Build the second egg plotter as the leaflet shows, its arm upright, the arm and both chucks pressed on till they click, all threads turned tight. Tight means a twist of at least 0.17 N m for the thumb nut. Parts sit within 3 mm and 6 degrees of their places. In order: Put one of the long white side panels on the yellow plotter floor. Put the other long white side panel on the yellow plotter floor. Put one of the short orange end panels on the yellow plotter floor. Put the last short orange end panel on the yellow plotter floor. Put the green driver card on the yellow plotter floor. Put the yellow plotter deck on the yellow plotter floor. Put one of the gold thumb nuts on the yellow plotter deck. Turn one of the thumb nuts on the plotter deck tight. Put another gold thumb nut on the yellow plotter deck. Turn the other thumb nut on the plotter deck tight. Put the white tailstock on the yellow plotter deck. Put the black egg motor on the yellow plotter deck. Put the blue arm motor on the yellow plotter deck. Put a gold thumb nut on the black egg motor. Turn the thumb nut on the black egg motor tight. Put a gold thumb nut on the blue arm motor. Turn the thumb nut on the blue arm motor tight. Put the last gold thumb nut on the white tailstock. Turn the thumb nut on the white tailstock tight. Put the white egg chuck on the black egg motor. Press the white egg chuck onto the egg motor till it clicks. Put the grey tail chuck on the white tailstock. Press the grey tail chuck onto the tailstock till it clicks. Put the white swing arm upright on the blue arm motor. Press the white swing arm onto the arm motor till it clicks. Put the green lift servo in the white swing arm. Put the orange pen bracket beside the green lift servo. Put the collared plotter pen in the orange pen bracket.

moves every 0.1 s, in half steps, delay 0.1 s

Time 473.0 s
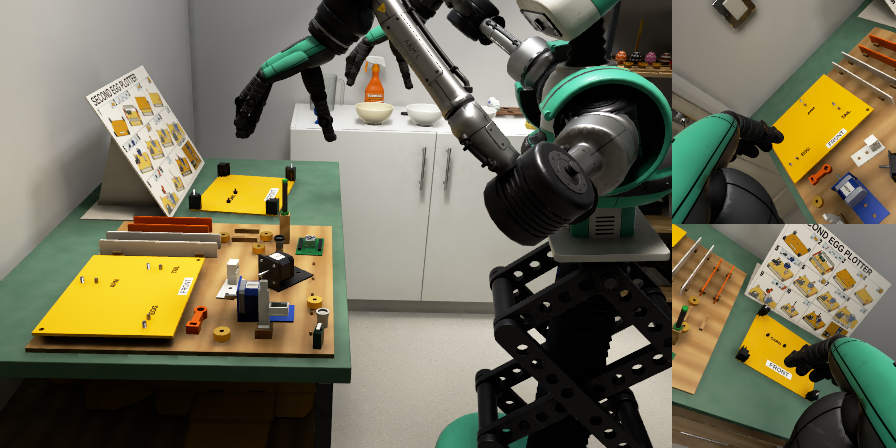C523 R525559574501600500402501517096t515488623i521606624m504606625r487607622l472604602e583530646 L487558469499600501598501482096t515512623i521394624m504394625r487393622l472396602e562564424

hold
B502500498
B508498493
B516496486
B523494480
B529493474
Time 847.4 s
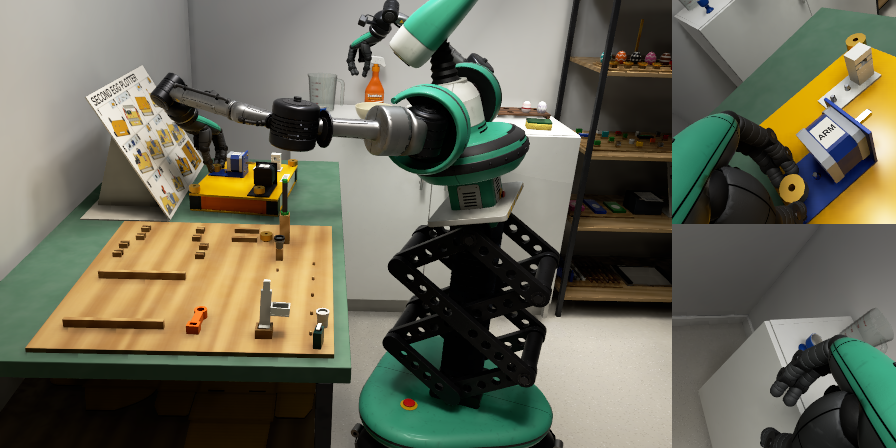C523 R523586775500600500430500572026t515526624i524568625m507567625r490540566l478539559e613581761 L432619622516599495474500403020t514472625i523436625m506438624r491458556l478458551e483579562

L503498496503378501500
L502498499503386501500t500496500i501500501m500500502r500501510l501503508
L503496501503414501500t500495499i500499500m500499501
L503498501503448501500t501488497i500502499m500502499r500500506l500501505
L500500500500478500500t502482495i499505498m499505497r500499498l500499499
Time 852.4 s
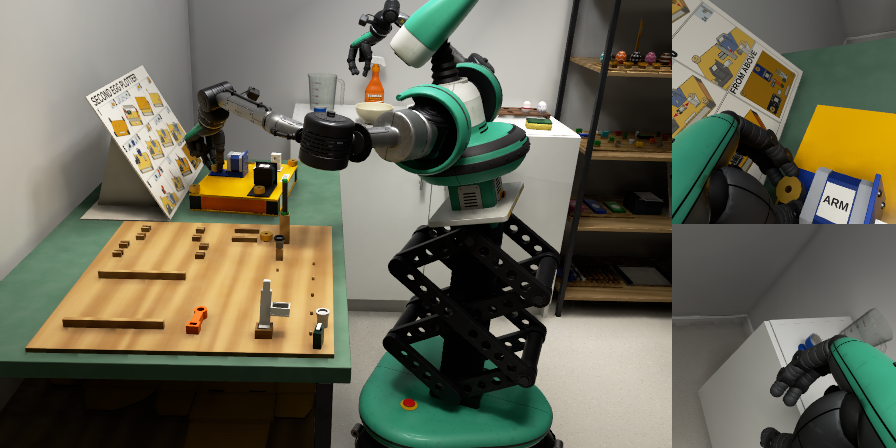C523 R523585775500600500430500572026t515526624i524568625m507567625r490540566l478539559e613581761 L432618622514598511559501420017t515470625i523438625m506438625r490459559l479460553e499580537

L497502506500602500500t500490498i500501500m501503499r500499498
L497500506500604500500t499492498i500500499m501502499l500499499e438492587
L499500507500604500500t497493498i500500499m500501499r499499499
L501500506500604500500t497494498i500499500r499499501l500500501
L501500506500604500500t497493498i500501500r500500502l501501502
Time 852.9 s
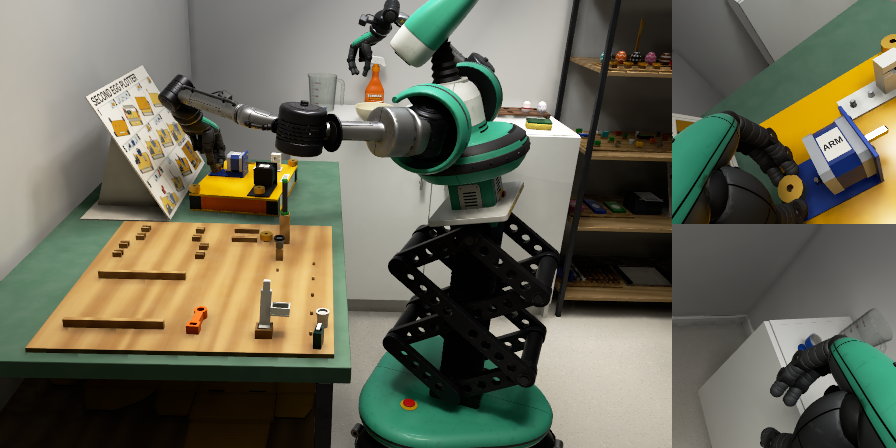C523 R523586775500600500430500572026t515526624i524568625m507567625r490540566l478539559e613580761 L432619622516599497479500402018t516471625i524437624m506438625r490458556l478458551e487579554

L501500506501566497500t498496499i500501500m500501500r500500501l500501501
L499500503499482498500t500500501r500500499l500500499e507496483
L499498498500412500500t501501500i500499499m501499500
L501498493500380500500t500501500i500498500m500497500l500499499
L502496495503376501500t501502499i500497500e571498381
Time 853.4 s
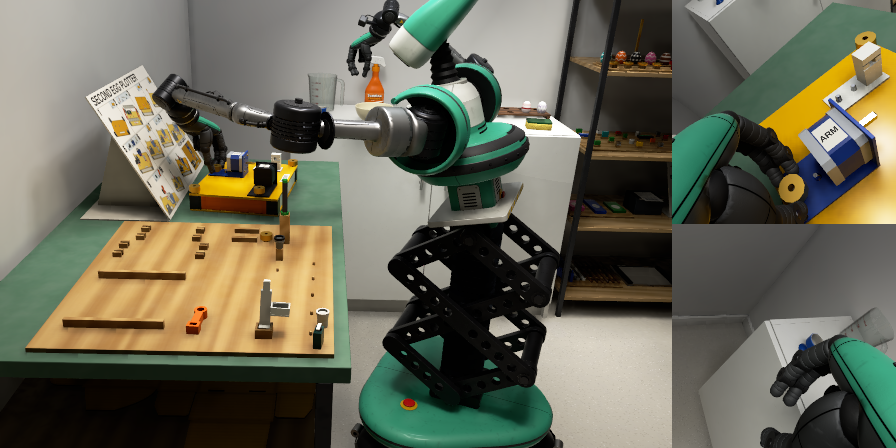C523 R523586775500600500430500572026t515526624i524568625m507567625r490540566l478539559e613581761 L432619622516599496480499402020t516473625i524436624m506438625r490458557l478459552e484579560

L503498496503378501500i500499500
L504496498503392501500t499497500i500501501m500502501r500502509l501503508
L502498499503426501500t499498500i500503501
L500498500503458501500t499499500
Lt500495499i500499500m500500499
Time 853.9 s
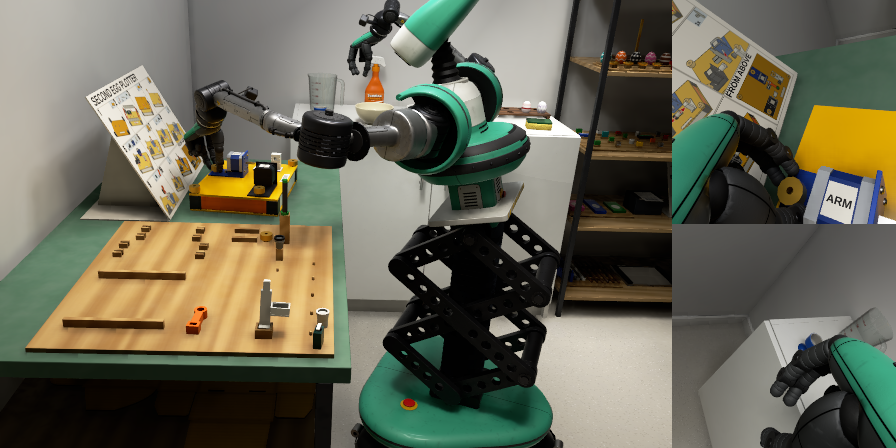C523 R523586775500600500430500572026t515526624i524568625m507567625r490540566l478539559e613581761 L432618622513598512561501421022t515474625i524436626m506437625r490460565l479461558e498580538

L500500500500500500500t501489498i499501499m500502499r500500499l500499499
L501500502500512500500t502485496i499503498m500504498r500500497l501500497
L499500503500530500500t502483495i499505498m500505498l501499497
L497502504498564501500r500500497
L497500506498594501500t502484495i500504499m500504498r500500497l501499498e447492562
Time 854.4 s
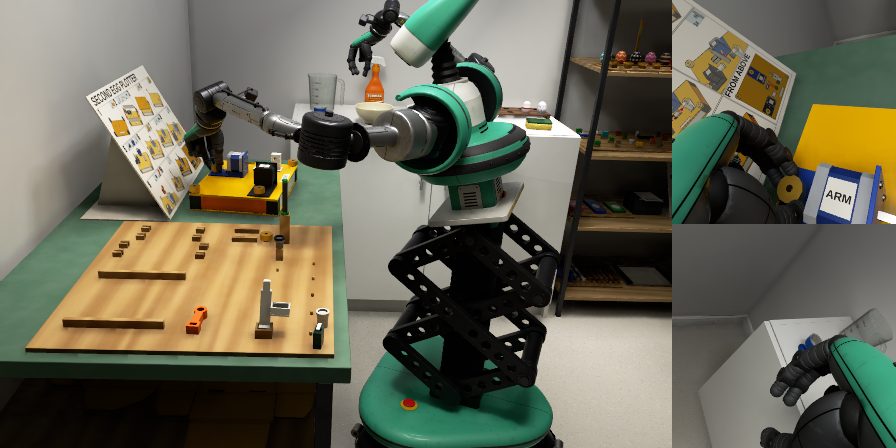C523 R523585775500600500430500572026t515526624i524568625m507567625r490540566l478539559e613581761 L432619621514598510554501416017t515470624i523437624m506439624r490460563l479461557e499580538

L499500507500614500500t500485495i499505499l500500498
L499500507500624500500m500504498r500500497l500500498
L502500508502630499500l500500498
L502498508502620499500t499488497i500505499m500504499e444494638
L503498505499542498500t500496499i500502500m500502500r500500501l501500500
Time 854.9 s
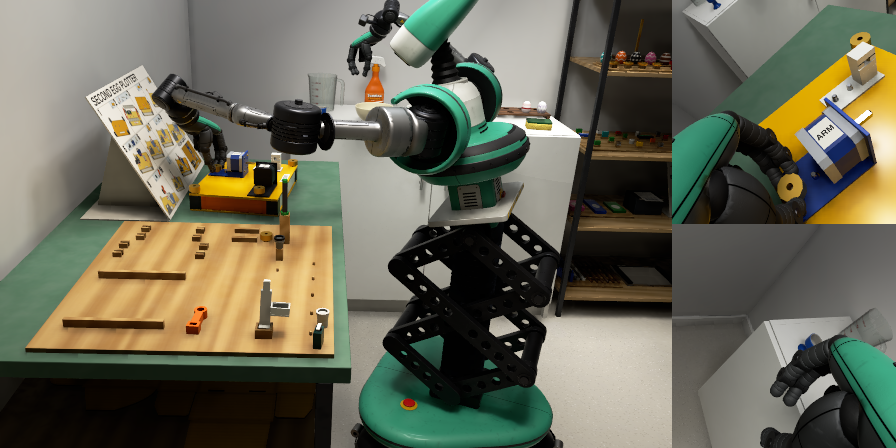C523 R523586775500600500430500572026t515526624i524568625m507567625r490540566l478539559e613581761 L432619622515599494458501409016t516469624i523437625m506439624r490460559l479460554e484580560

L501498502497448499500t500501500i500499500m500499500l500500501
L500498496500390500500e554504376
L501498493503376501500t501500500i500498500m500497500l500500501
L503498496503376501500
L504498498503382501500t500499500i501498500m500499501r500500505l500501505e567498413
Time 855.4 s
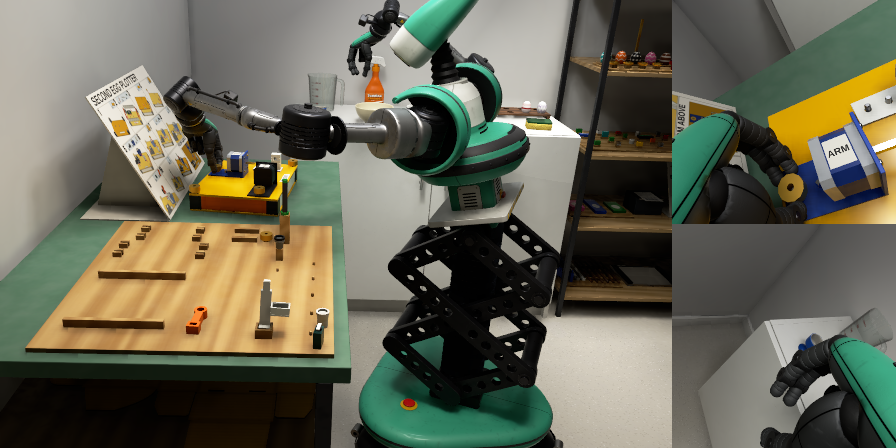C523 R523586775500600500430500572026t515526624i524568625m507567625r490540566l478539559e613581761 L432619622517599502513500401021t516472624i523435625m506437624r490460560l478460555e489579551

L502496499503408501500t500495499i500501500
L502496499503442501500t501488497i500504499m500503499r500499502l500500502
L501500502501472502500t502481495i499508499m499506498r500499497l501499497
L499500503500492500500m499506498r500500497l501499497
L499500503500508500500t503482495i499505499m500506498r500500497l501499498
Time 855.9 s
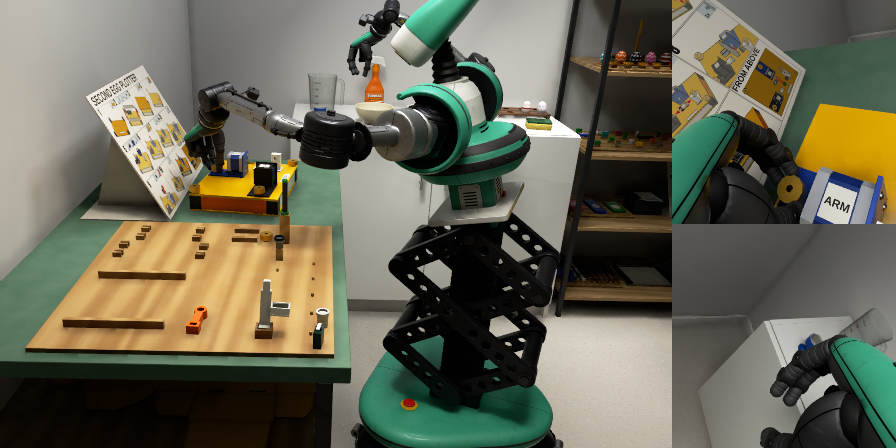C523 R523586775500600500430500572026t515526624i524568625m507567625r490540566l478539559e613580761 L432619621513598512565501424018t514471624i523438625m506438624r490459562l479460557e500580537

L497500504500518500500r500500497l500499498
L497500504500546500500t503483495m500505498
L498500505498580501500t502484495m500504498r500500497l500500498
L499500507500608500500t501485496m500504499r500499497l500499498
L500500509500622500500
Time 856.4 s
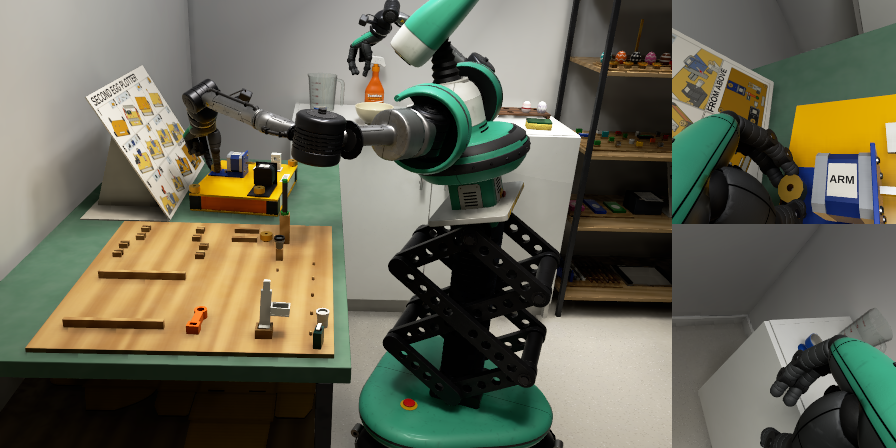C523 R523585775500600500430500572026t515526624i524568625m507567625r490540566l478539559e613580761 L432619621516599505531500405017t515470624i523437625m506439624r490459559l479459554e496580542

L500500509500628500500l500499498
L502500508500630500500t500486496i500505498r499499499e434494644
L504500507501586497500t499492498i500503499m500502499r500499499e461490602
L501498502499494498500t499500500i500501500m500500499r500500501l500500501e503494496
L501498497500414500500t500501500i500499500m500498500e539498402
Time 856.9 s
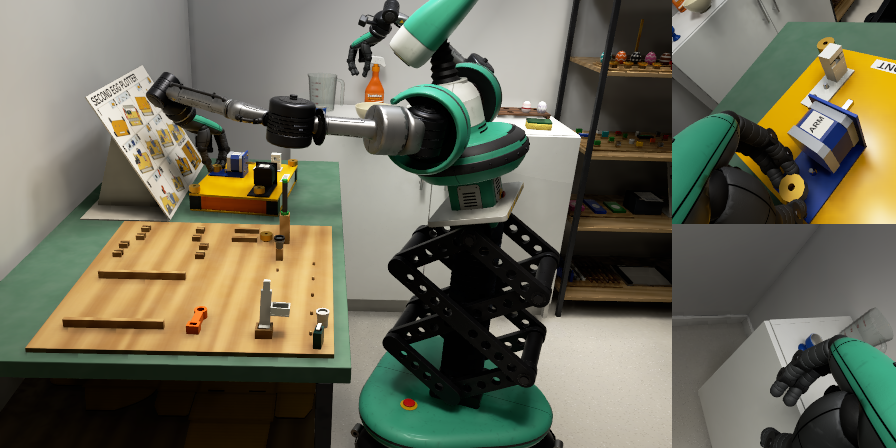C523 R523586775500600500430500572026t515526624i524568625m507567625r490540566l478539559e613581761 L432619622514599491446500416017t516471624i524437625m507440624r490458556l478458551e481579569

L502498492501378502500t500501500i499498501m500497501r500501501
L503500494503374501500t501501500i499498500m500497501
L501498497503378501500
L502498499503394501500t500497500i501501500r500501508l501503507
L502496499503426501500t501490498i500504499m500503499r500501507l501503506
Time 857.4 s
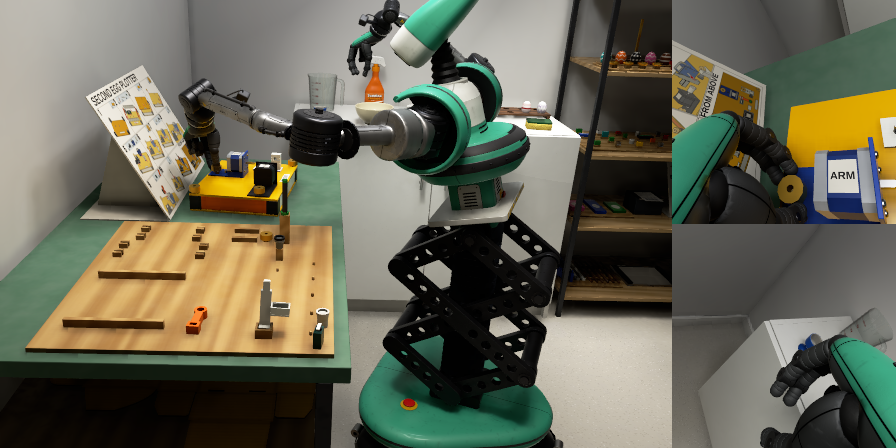C523 R523586775500600500430500572026t515526624i524568625m507567625r490540566l478539559e613581761 L432619622515599507542500409023t515474625i523435625m507436625r490459558l478458553e494580543

L502498499503458501500t501483496i500507498m499506498r500500503l501501503
Lt502480494i499508498m499507498r500500497l501500498
L499500503500494500500r500500497
Lt503483495m500506498r500500497l500500498
Lt503484495m500505498r500500497l500500498
